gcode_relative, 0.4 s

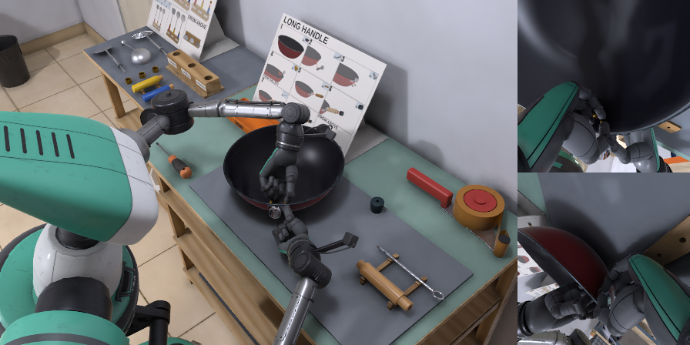R 485 219 84, -31 91 28, 14 33 -93, 0, tips 19 36 106, 19 55 109, 6 45 63, -10 43 56, -22 42 50. L 486 219 85, -11 -92 -38, 42 -39 82, 0, tips 17 -36 106, 19 -55 108, 6 -43 68, -10 -40 61, -21 -40 55. Base. Camera 425 -585 952, 1 73 -68, 99 -9 -8

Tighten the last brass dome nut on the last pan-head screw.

T1 G91 G1 X0.0 Y0.0 Z0.0 A0.0 B0.0 C0.0 S0.2
T1 M100 (middle) 0.0 -1.0 1.0
T1 M100 (ring) 0.1 -1.1 1.3
T1 M100 (little) 0.6 -1.0 1.0
T2 G91 G1 X1.6 Y0.9 Z-2.6 A2.5 B-44.6 C-20.3 S0.0
T2 M100 (thumb) 0.8 -1.1 -0.4
T2 M100 (index) 0.9 0.8 -0.5
T2 M100 (middle) 0.1 -0.6 -2.8
T2 M100 (ring) 0.2 -1.4 -2.4
T2 M100 (little) -0.6 -0.8 -1.4
